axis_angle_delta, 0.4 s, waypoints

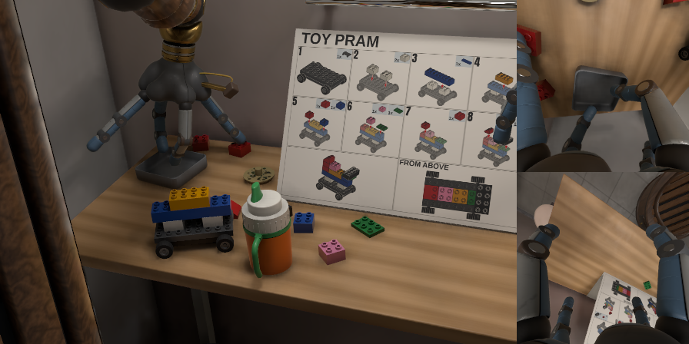R 603 -335 220, 0 0 -100, 0 100 0, 195, tips 0 -110 179, 109 0 179, 0 109 179, -109 0 179. L 575 410 53, -23 11 -97, -44 -90 0, 44, tips 0 32 178, 147 -1 157, 0 -32 179, -146 0 158. Base. Camera -314 -594 716, 66 58 -48, 62 -78 -10

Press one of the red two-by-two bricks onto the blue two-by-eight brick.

right position: 0.0 0.0 0.0
left position: -4.6 -1.9 -0.1; rotation: 0.33 0.93 -0.13 1.0; gripper: 4.5; thumb: 0.0 0.0 0.0; index: -0.1 0.1 0.0; middle: 0.0 0.0 0.0; ring: 0.0 0.0 0.0
base: 0.0 0.0 0.0
